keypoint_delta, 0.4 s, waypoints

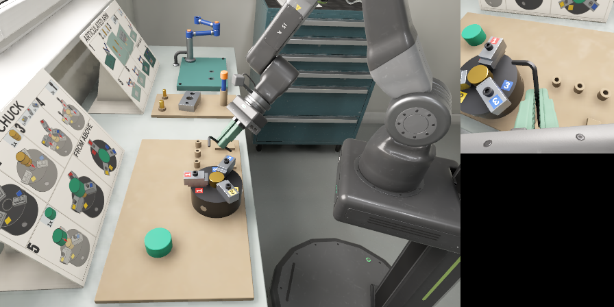R -2 499 652, -64 68 -36, -44 7 90, 6. Base. Camera 602, 2 64 77, 100 -4 0

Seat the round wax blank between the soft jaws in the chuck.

R486485499514492476504469445 B500500500
